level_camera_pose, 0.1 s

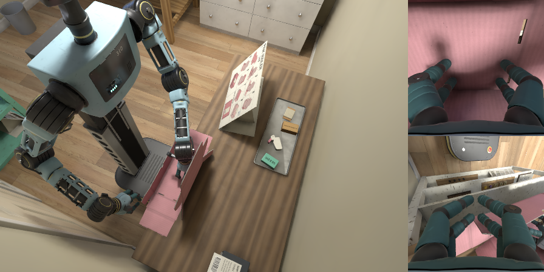R -306 1081 241, 30 89 35, 36 -44 82, 5, tips 18 -11 131, 19 11 131, -19 10 131, -19 -10 131. L -77 1096 389, 1 100 -1, 41 0 91, 79, tips 18 47 131, 19 -48 131, -19 -44 131, -19 45 131. Base. Camera 1113, 0 89 46, 100 0 0
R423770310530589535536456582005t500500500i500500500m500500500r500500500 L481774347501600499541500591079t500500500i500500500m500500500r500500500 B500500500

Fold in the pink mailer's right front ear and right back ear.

R432772307529589534536457583005 L481777348500600500541500591064t500498500i500503501m500499501r500500501
